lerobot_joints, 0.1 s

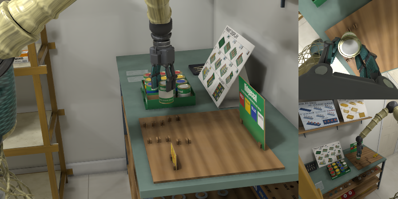R joints 134 31 26 112 -60 -48 34, 690 -233 1027, -1 -1 -100, 23 -97 1, 56. Torso joints 735. Base. Camera -255 -1405 1574, 55 74 -37, 79 -61 -5
{"j1.pos": 133.8, "j2.pos": 30.8, "j3.pos": 25.6, "j4.pos": 111.9, "j5.pos": -60.3, "j6.pos": -47.6, "j7.pos": 33.8, "grip.pos": 50, "t1.pos": 734.6, "forward.pos": 0.0, "left.pos": 0.0, "turn_left.pos": 0.0}

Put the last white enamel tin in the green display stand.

{"j1.pos": 131.1, "j2.pos": 26.4, "j3.pos": 29.2, "j4.pos": 108.5, "j5.pos": -58.0, "j6.pos": -47.7, "j7.pos": 35.5, "grip.pos": 39, "t1.pos": 734.2, "forward.pos": 0.2, "left.pos": 0.0, "turn_left.pos": 0.0}
